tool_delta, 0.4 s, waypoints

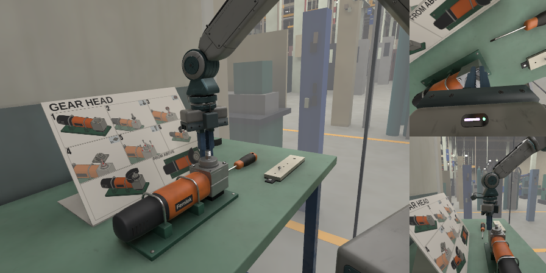R -7 209 610, 1 100 0, 90 0 44, 8. Base. Camera 313, -1 25 97, 100 6 0

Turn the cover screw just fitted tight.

R500502500500500537492 B500500500
